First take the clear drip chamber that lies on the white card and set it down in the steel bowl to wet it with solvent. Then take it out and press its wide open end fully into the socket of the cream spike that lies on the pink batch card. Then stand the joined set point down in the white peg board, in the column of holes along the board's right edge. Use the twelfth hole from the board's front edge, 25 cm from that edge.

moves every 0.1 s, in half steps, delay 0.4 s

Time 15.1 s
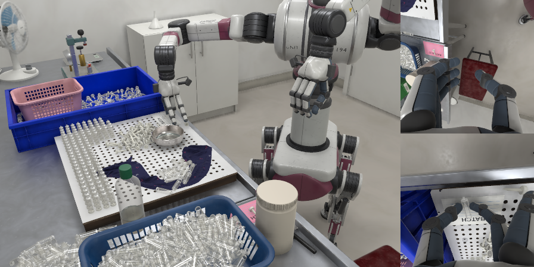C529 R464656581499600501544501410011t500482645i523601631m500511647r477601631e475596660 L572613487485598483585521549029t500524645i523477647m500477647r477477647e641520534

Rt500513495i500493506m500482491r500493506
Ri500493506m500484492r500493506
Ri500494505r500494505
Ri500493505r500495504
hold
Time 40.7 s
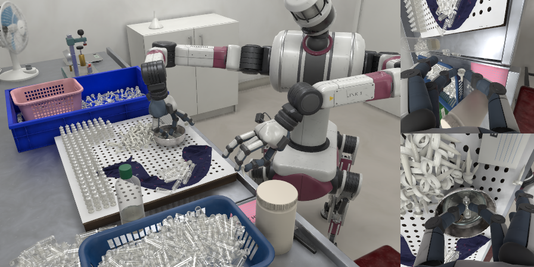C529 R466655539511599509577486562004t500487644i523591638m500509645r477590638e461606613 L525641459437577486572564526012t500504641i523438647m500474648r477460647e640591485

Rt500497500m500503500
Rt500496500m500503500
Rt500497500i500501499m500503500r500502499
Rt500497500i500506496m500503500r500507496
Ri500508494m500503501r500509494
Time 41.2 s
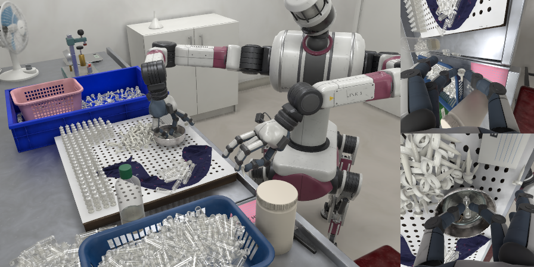C529 R466655539511599509577486562006t500487644i523591638m500511645r477590638e461606613 L525641459437577486572564526012t500504641i523438647m500474648r477460647e640591485

Rt500498501i500508494r500508494
Ri500506495r500505496
R502500500496500504500i500504497r500503497
R502502502491500511500i500503498m500501500r500502498
R504502502488500517500
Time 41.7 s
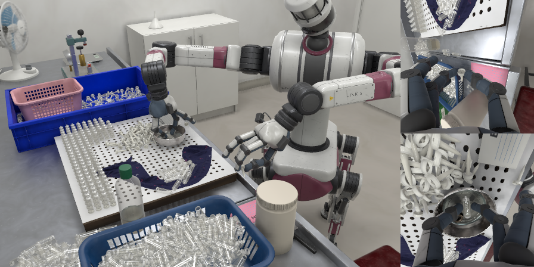C529 R466655539511599509577486562014t500483644i523597634m500515646r477598633e461606613 L525641459437577486572564526012t500504641i523438647m500474648r477460647e640591485

R504504502486500518500
R504506500488500515500
R502506500
R500506500
R500504502500500500500
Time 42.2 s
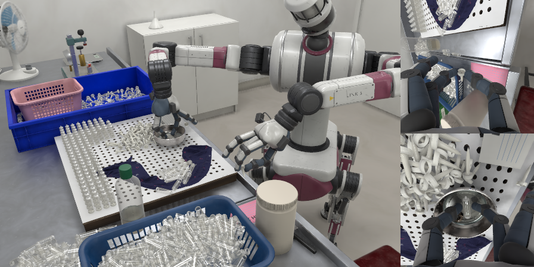C529 R466656539502600502578497563017t500482645i523603629m500516646r477602629e461607616 L525641459437577486572564526012t500504641i523438647m500474648r477460647e640591485

hold
Rm500501501
hold
Rt500505500m500498501
Rm500496501
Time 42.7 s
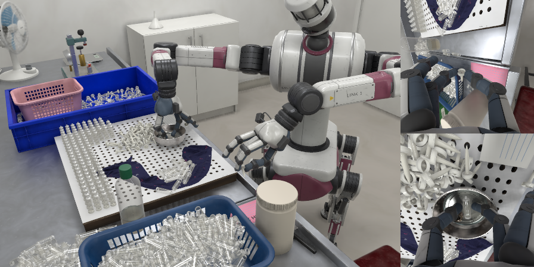C529 R467657539497600498578504563016t500482645i523603629m500515646r477602629e461608619 L526641459437577486572564526012t500504641i523438647m500474648r477460647e640591485

Rt500506500
Rt500502499m500498499
Rt500507498i500498501m500491497r500498502
Rt500510496i500495504m500485494r500495505
Rt500511495i500494505m500483493r500494505
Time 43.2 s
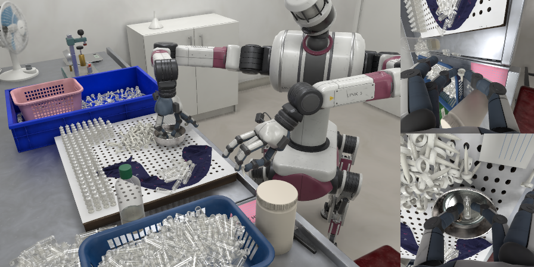C529 R467656539497600498578504563010t500485645i523603629m500513647r477602629e461609619 L526641459437576486572564526012t500504641i523438647m500474648r477460647e639591485

Ri500494505r500494505
Ri500494505r500494505
Ri500493505r500493505
Rt500510496i500493504r500493505
Ri500493504
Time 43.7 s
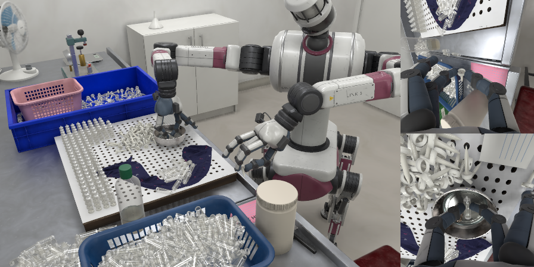C529 R467657539497600498578504563006t500487645i523598633m500512646r477597634e462609619 L526641459437577486572564526012t500504641i523438647m500474648r477460647e640591485

R498498500i500493504r500495503
R498488500i500493504r500497502
R500478500i500493503r500497502
R500472500
R500474498i500496502r500499500
